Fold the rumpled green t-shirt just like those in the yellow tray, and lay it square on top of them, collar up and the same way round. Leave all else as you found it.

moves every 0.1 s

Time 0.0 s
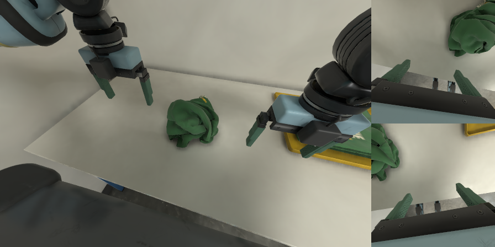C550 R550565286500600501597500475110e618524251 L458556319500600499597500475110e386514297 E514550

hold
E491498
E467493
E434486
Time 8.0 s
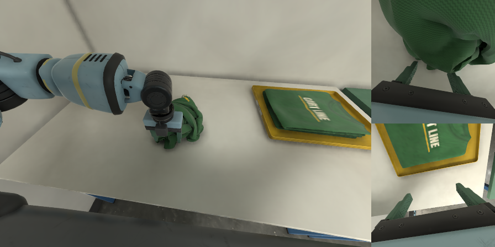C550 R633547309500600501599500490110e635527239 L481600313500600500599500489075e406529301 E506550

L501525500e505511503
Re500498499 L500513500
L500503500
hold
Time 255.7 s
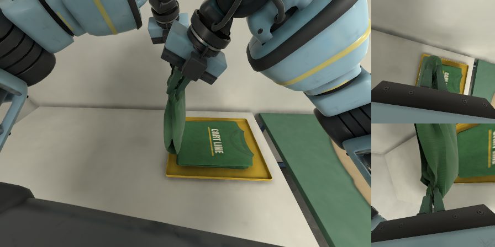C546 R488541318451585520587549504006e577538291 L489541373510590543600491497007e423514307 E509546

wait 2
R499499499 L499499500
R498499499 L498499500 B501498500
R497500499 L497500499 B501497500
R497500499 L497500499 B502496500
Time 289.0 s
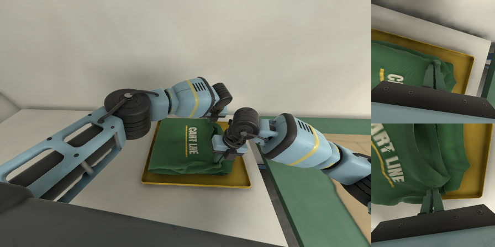C546 R528615311480598500598520499004e606572272 L529615366500593535600500499002e464549307 E509546

R509503499500500502500 L509504500503500500500
R508503499500500503500 L509503500503500500500
R508504500 L508504500503500500500
R507504500500500502500 L507504500503500500500
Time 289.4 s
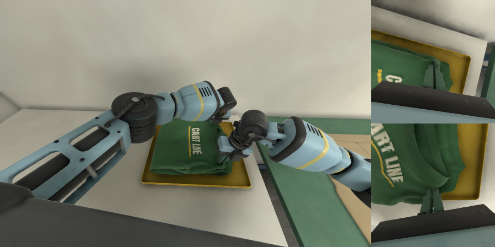C546 R532616311477597500597523499004e610572268 L533617366500592540600500499002e468551305 E509546

R506503500500500502500 L506503500
R505503500500500502500 L504503500502500500500
hold
L501501499
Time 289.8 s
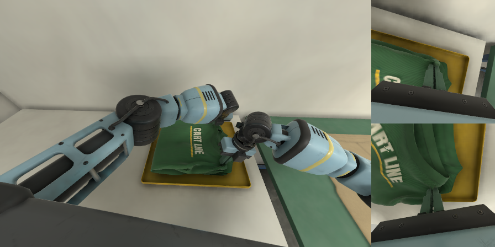C546 R534618311474597500597526499004e612573266 L535618366500591542600500499002e470552304 E509546

hold
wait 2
R501502499500500499500 L501502500500500499500
R502504499500500498500 L502504500501501498500
R502505500500500498500 L503506500502501498500
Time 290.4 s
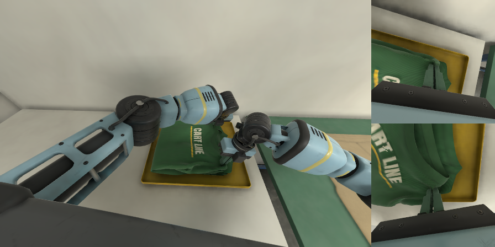C546 R535619311476597500597524499004e612573266 L535619366502590543600499499002e469552304 E509546

R503506500500500498500 L503506501502500498500
R503506499500500498500 L502506500501500498500
R503505499500500498500 L502505500501501499500
L501503501501501499500
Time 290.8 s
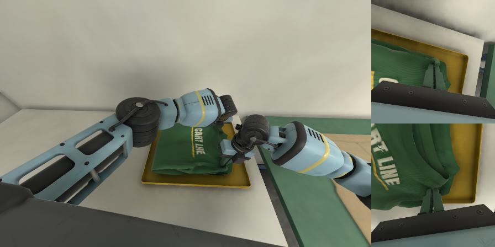C546 R536621310479598500598521499004e611574266 L536621366504589545600497498002e469554304 E509546

hold
L500500500
hold
hold
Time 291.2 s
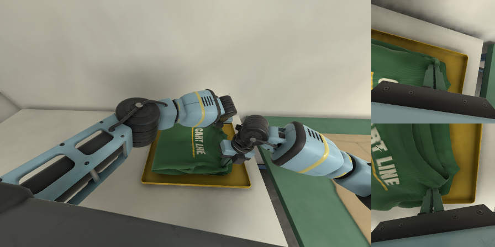C546 R536621310479598500598521499004e611574266 L536622366505589545600496498002e469554304 E509546

R502500500500500497540 L502500500500500499540
R504500500500500495540 L504500500500500497540
R506500500500500494540 L506500500500501495538
R507500500500500492528 L507499501501502494500
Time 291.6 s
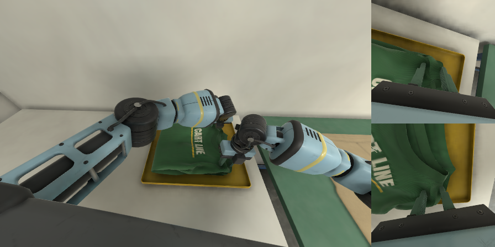C546 R538621310487599500599513499040e610573268 L538621366510589545599491497044e468554305 E509546

R507500500500500491500 L508499500501502494500
R507500500500500492500 L507500500501501494500
R507500500500500493500 L506500500501501495500
R506500500500500494500 L506500500500501496500
